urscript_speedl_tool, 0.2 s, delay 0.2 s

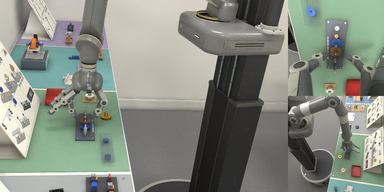R -158 676 1240, -3 100 0, -99 -3 -14, 52, tips 0 -39 176, 30 125 157, 0 36 178, -30 125 157. Camera 1502, 4 43 90, 100 -10 0

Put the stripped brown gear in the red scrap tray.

speedl(in_tool([0.000, 0.001, 0.026, 0.00, 0.00, 0.00]), a=5)
rq_move(168)
set_thumb([0.000, 0.000, 0.000])
set_index([0.000, 0.000, 0.000])
set_middle([0.000, 0.000, 0.000])
set_ring([0.000, 0.000, 0.000])
